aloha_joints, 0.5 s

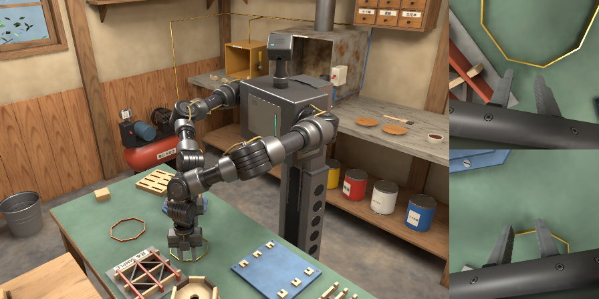R joints 93 -16 -118 64 -65 15 113, 530 68 32, 0 0 -100, -86 51 0, 33. L joints 96 16 -125 71 -60 16 27, 617 214 32, 0 0 -100, -86 51 0, 32. Torso joints 732. Base. Camera 973 1084 920, -46 -77 -45, -85 53 -3
[1.677, 0.278, -2.179, 1.245, -1.047, 0.276, 0.472, 0.30, 1.625, -0.275, -2.058, 1.118, -1.134, 0.256, 1.977, 0.30, 0.732, 0.000, 0.000, 0.000]

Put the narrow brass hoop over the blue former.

[1.642, 0.263, -2.175, 1.236, -1.033, 0.251, 0.484, 0.30, 1.586, -0.309, -2.089, 1.035, -1.117, 0.267, 1.941, 0.30, 0.732, 0.000, 0.000, 0.000]
